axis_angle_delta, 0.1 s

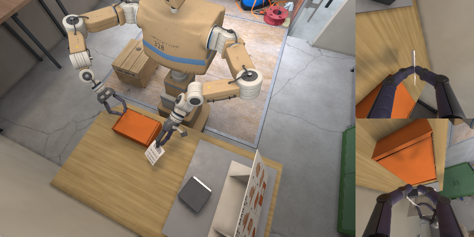R 497 -83 1022, 14 66 -73, -92 36 14, 9, tips 0 -13 146, 0 12 146. L 573 190 1047, 77 -20 -61, 56 -23 79, 0, tips 0 6 145, 0 -6 146. Base. Camera 741 411 1833, -37 -23 -90, -46 89 -4

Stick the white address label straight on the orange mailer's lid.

right position: 0.0 0.0 0.0; gripper: 0.9; thumb: 0.0 0.0 0.0; index: 0.0 0.0 0.0
left position: 0.0 0.1 0.0; thumb: 0.0 -1.1 -0.6; index: 0.0 1.7 -0.9
base: 0.0 -0.1 0.2
